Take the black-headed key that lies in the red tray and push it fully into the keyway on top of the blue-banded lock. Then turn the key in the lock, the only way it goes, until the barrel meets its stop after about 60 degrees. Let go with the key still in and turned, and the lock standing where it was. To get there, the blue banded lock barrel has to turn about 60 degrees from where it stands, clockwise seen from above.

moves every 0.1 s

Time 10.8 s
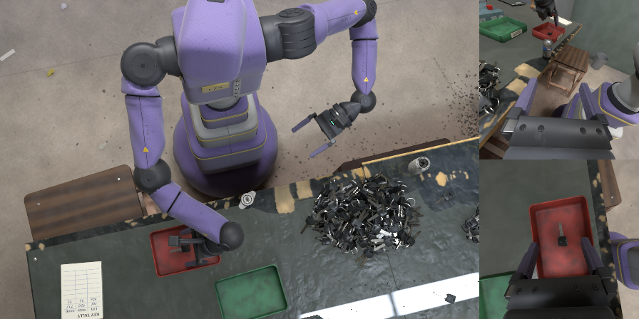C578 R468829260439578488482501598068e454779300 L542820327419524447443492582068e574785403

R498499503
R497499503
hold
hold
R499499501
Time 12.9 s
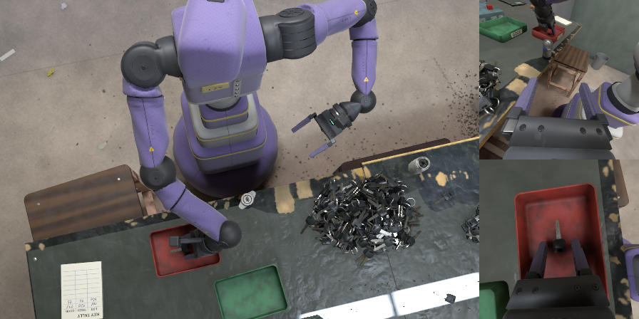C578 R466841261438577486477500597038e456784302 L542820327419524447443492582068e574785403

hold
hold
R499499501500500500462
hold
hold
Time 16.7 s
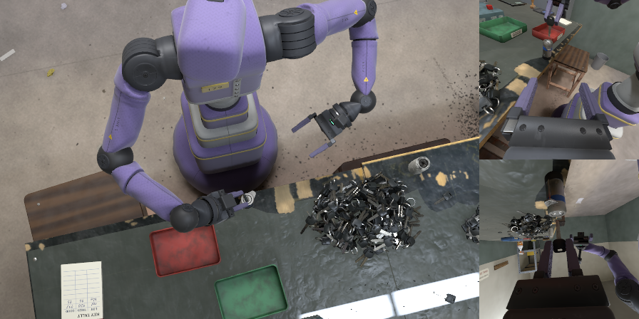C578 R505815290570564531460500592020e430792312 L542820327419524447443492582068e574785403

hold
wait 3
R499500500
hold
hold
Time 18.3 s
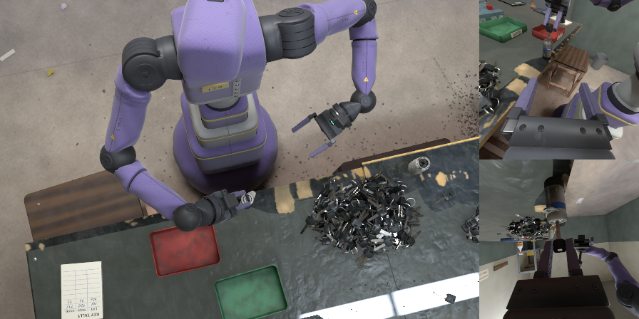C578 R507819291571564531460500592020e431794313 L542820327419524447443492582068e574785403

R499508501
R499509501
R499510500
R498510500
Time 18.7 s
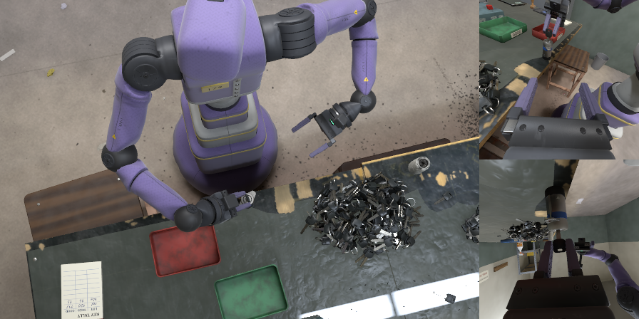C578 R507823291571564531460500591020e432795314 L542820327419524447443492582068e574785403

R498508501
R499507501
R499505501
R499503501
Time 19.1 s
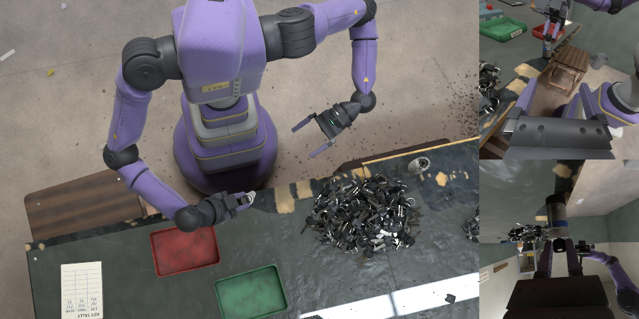C578 R507826291571563531460500592020e432796315 L542820327419524447443492582068e574785403

hold
hold
R499504501499504501500 L499499500
R499504501499508501500
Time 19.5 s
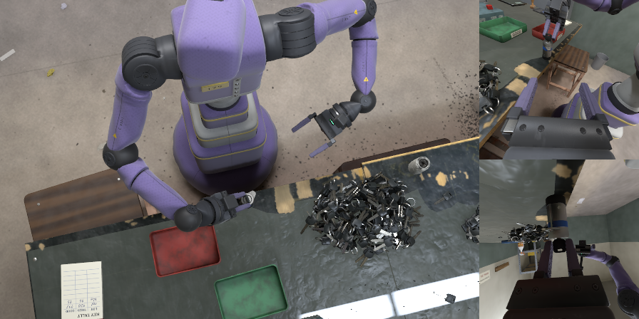C578 R507826291572563529462501592020e431796315 L542820327419524447443492582068e574785403

R499503501500511501500e490500505
R499503501500514502500
R499504502500515502500
R499504502500515501500
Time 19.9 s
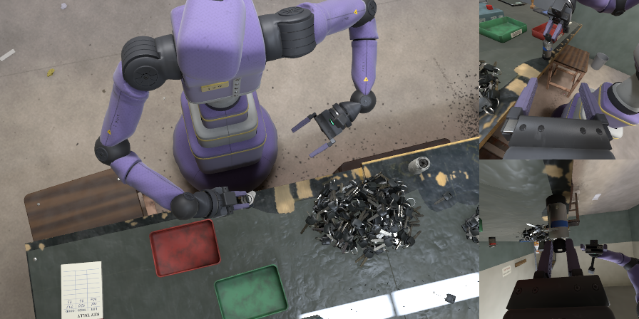C578 R507826291576563514481501598020e426796319 L542820327419524447443492582068e574785402

R499503501500515501500
R499503501501514501500
R499503502501514501500
R499503502500515501500
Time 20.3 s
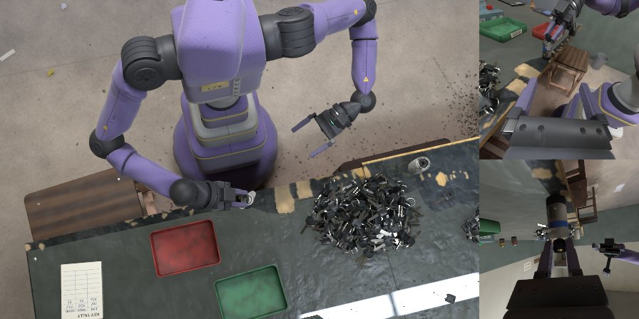C578 R506826291577563497503501600020e423797323 L542820327419524447443492582068e574785402

R499503502500515501500
R499503502501515501500
R500503501501515501500
R500503501501514501500
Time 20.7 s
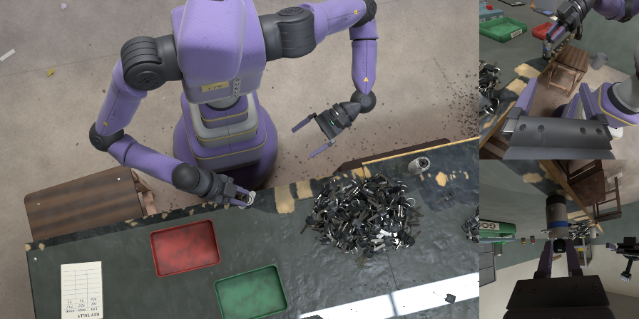C578 R507826292575563479526501597021e422801328 L542820327419524447443492582068e574785402

R500503502501514501500
R499503502501515500500
R500503501501515500500
R500503501501515501500
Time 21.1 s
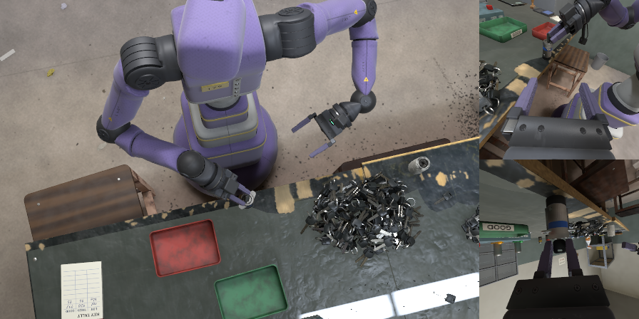C578 R507826292568563464546501589021e425806335 L542820327419524447443492582068e574785402

R500503501501515501500
R499503501501515500500
R499503501501515500500
R499502501501514500500
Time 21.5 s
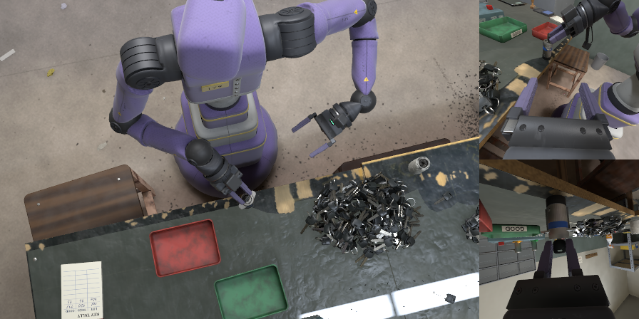C578 R507826292558563449565501576020e431811342 L542820327419524447443492582068e574785402

R499502501501512500500
R499502501501509500500
hold
hold
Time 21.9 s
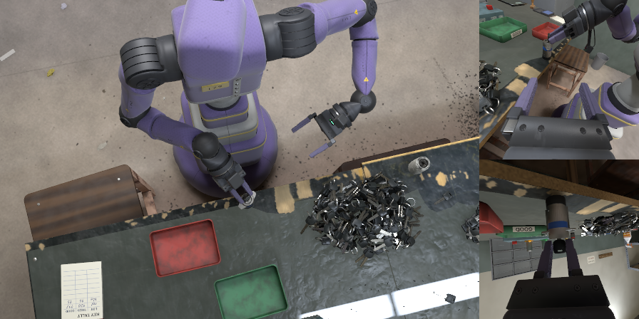C578 R507826292552563442574501567020e436813346 L542820327419524447443492582068e574785402

hold
R499500501
R499499501501501500520
hold
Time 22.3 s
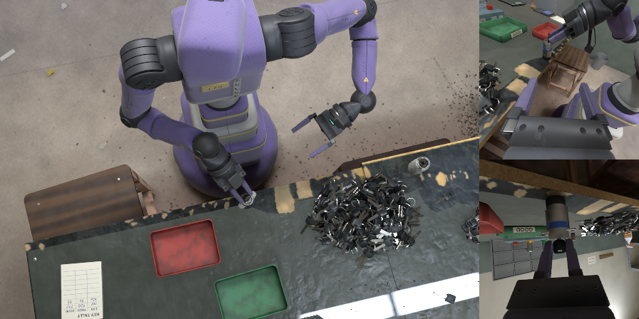C578 R507826292551564442575500566023e436813346 L542820327419524447443492582068e574785403

R499499501500500500500
hold
R498498501500500500528
R495493504
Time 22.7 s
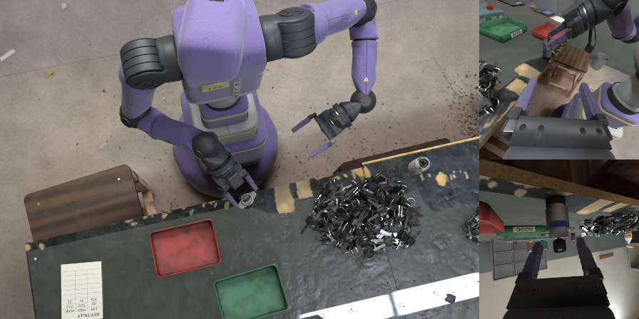C578 R506825293551564442575501566062e436813346 L542820327419524447443492582068e574785403

R492487509
R487480515
R485476517
R489483512
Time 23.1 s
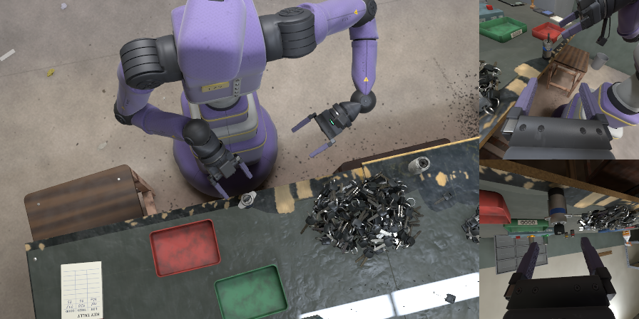C578 R501817299551564442575501567068e433812348 L542820327419524447443492582068e574785403

hold
hold
hold
hold
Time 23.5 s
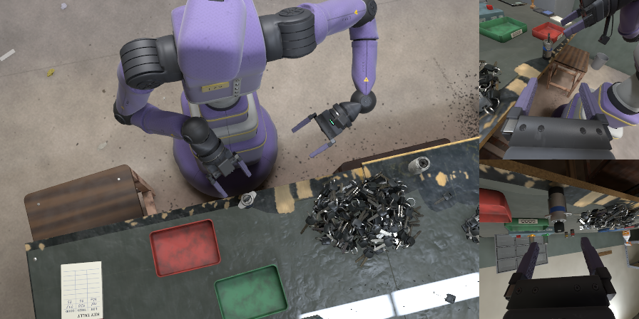C578 R501816299551564442575500566068e432812348 L542820327419524447443492582068e574785403

R501495498497500498500
R502490494494500495500
R503486492492500493500
R504483491490500491500
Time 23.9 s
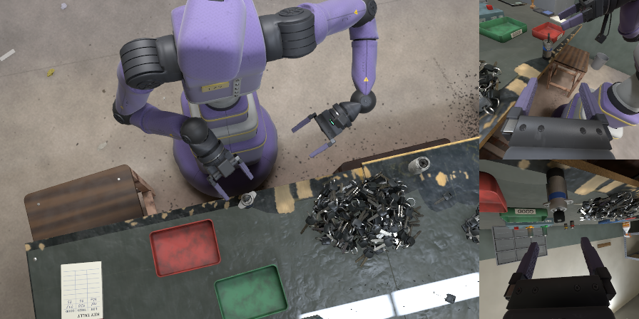C578 R503811296556554437575501566068e432812348 L542820327419524447443492582068e574785403

R504481491490500490500
R503481492490500491500
R501483493491500492500
R501486495492500494500
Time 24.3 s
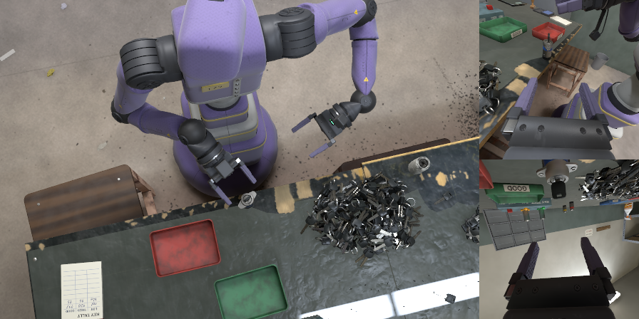C578 R504804292561537430575500566068e431812349 L542820327419524447443492582068e574785403

R500488496494500495500
R500491498496500496500
hold
R499498500499500499500
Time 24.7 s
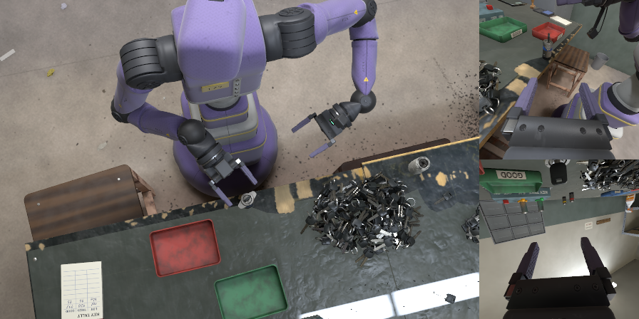C578 R505801291563531429575501566068e431812349 L542820327419524447443492582068e574785403

hold
R499500501
hold
hold
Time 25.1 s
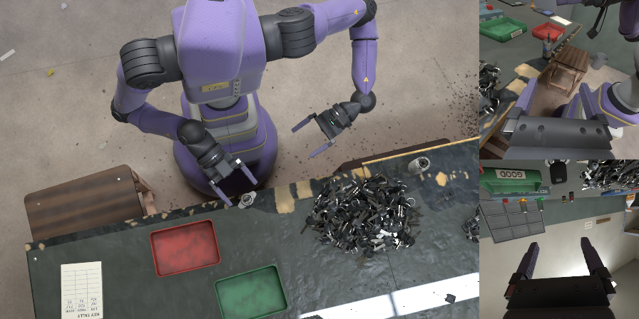C578 R505801291563530429575501566068e431812349 L542820327419524447443492582068e574785403

hold
hold
hold
hold
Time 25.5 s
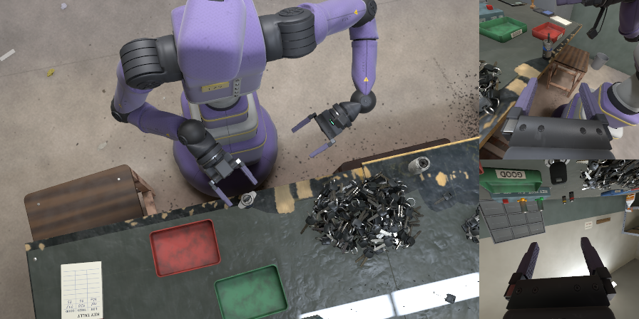C578 R505801291563531429575501566068e431812349 L542820327419524447443492582068e574785403

done
